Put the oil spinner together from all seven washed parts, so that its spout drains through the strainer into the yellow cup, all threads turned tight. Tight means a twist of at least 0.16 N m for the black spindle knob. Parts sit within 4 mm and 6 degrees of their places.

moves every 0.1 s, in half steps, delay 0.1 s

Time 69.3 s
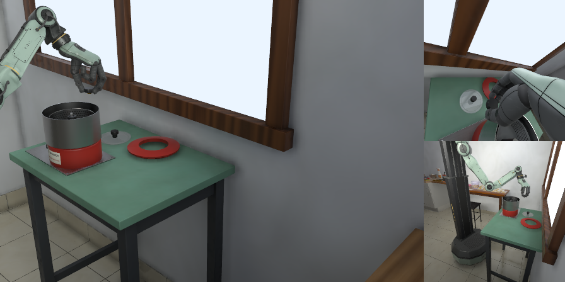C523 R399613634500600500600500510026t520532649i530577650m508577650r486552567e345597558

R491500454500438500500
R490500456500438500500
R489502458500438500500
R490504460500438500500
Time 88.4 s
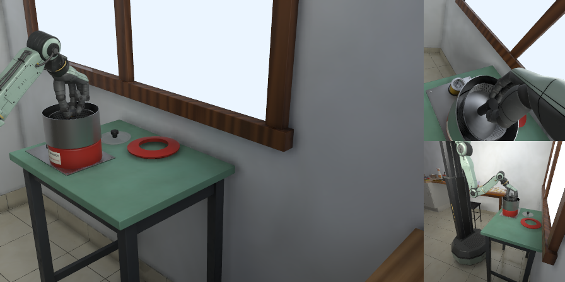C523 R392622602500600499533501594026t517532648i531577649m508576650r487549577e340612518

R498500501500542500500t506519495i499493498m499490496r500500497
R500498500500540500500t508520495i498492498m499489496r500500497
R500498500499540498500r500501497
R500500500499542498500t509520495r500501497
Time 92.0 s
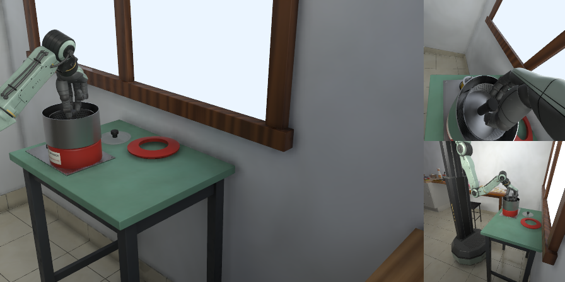C523 R392622602500600499497501600046t519524648i531588650m509589650r487548579e346610522

Rt500501500i500499500m500498500
R500500500500502500500t500504500i500495500m500495500
hold
R500502500501502502500t500504500i500495500m500495500
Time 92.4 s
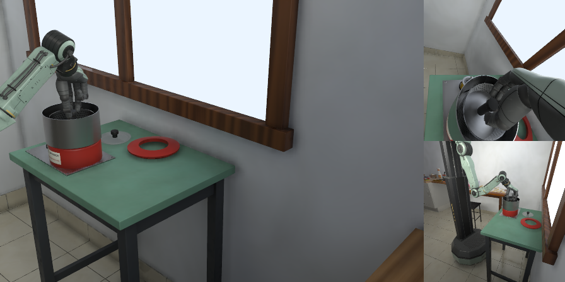C523 R392622602500600500498500600041t520526648i531586650m508586650r487548579e345611522

R500500500501504502500t500503500i500495500m500495500
R500500500500504500500t500503500i500495500m500495500
R498500501499504498500t500503500i500495500m500495500
R499500498500506500500t500503500i500495500m500495500
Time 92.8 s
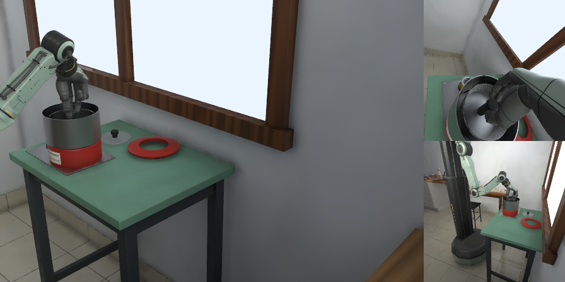C523 R392622602500600500500500600031t520529648i531579650m508580650r487548579e345611521

R500500500500510500500t500504500i500495500m500495500
R500500500500520500500t500500501i500499500m500499500
R500500500500530500500t501508499i499497499m499496498r500500499
R499500498500536500500t502516496i498493498m499493497r500500496
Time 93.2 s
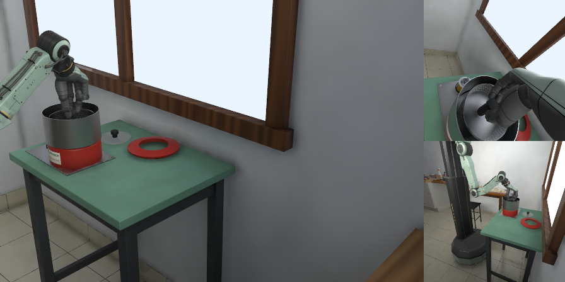C523 R392622602500600500512500599028t519530649i531577650m509578651r487548579e343611520

R499500498500538500500t502515496
R502500499499540498500t503515496i499491498m500491497r500500496
R502500499499542498500t505517496i499490497m500489496r500500497
R502500499500542500500t507519495i498490497m499488496r500500497
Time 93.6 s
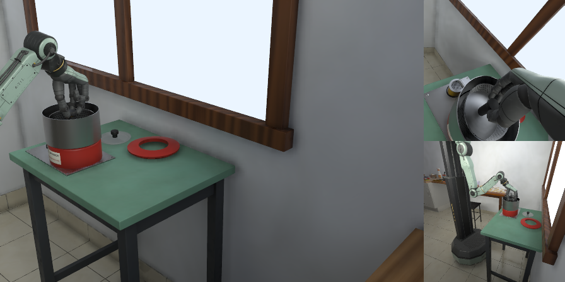C523 R392622602500600500540500592025t515533648i531575650m508578650r487548575e339612518

R503500498500542500500t510522494i497490497m499486495r500501497
R503500498499544498500t513522494r500501497
R502500499499542498500r500501497
R499498498500530500500t514522494m499489495r500501497
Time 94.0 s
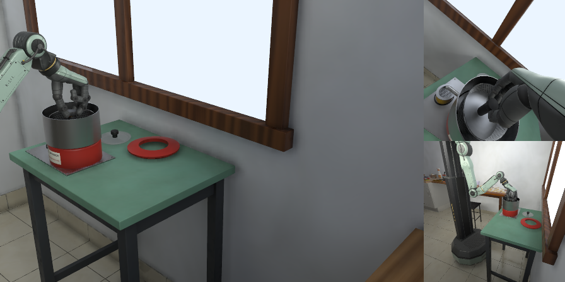C523 R392622602500600500566500575024t513533648i531575650m508576650r487549571e336613517

R499498498500520500500
R502500499499516498500
R502500499499516498500t512522494i498489496r500501498
R502500499500516500500
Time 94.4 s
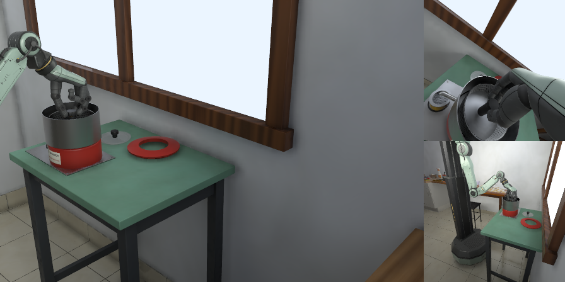C523 R392622602500600500577500564024t515533648i531575650m508577650r487550569e335613517

R502500499498516501500
R502498499498516501500
R502498496500516500500
R502500496500516500500t514522494i497490497m499486495r500501500
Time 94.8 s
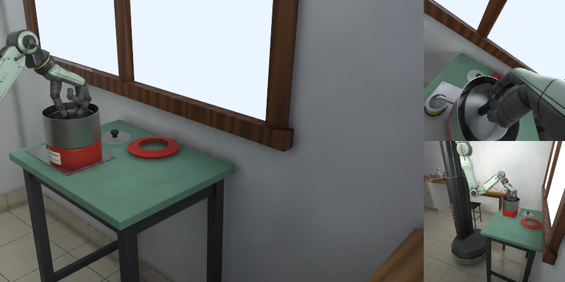C523 R392622602500600500583500556024t515533648i532574649m508578650r487551567e335612519

R500500497500516500500
R502500499500498500500t515522494
R502500496
Rt505521494m500486494
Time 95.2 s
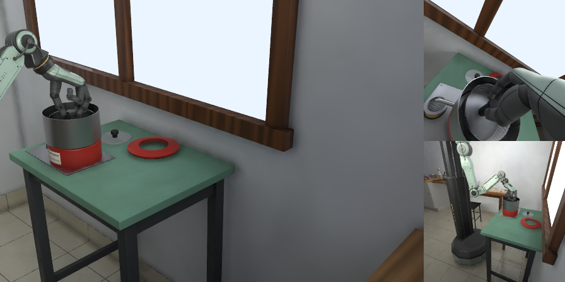C523 R392622603500600500584500554023t524533649i531573649m507577650r486552567e335612519

hold
Rt502521494
Rt502517496i498493498m499489496
Rt501506498i499497499m500496498
R502498496t501500500i500501500m499500500
R502496496t501499500m500501500
Ri500501500
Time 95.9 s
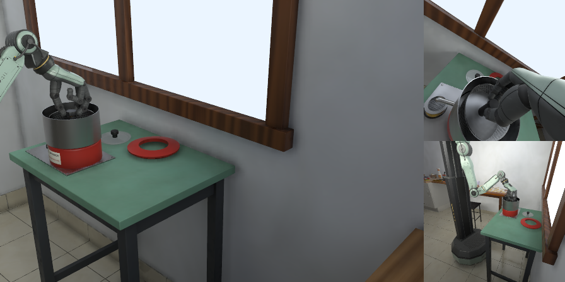C523 R392622603500600500584500554025t524532649i532574650m508579650r486552567e335612519

R500496497t500499500
R500494497t500498500i499502500m500502500
R502478499t499494499i499507499m500507499r500499503
R504460499t497491500i499513499m500510499r500498506
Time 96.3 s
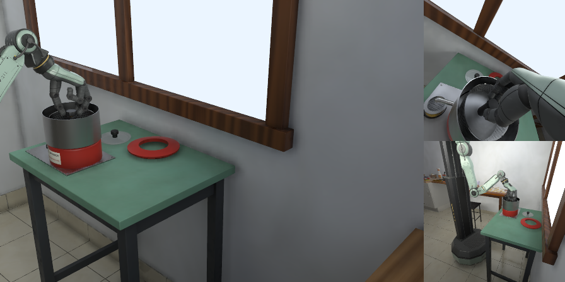C523 R392622602500600500584500554029t524531649i532577650m508580651r486552567e335612519

R526448501500494500500t496490500i499515499m500511499r500499506
R551448502500488500500t497489500i500513500m500510500r500499507
R580462503500480500500t498491500i500508501m500508500r500499506
R604482503498476501500t499495500r500498505
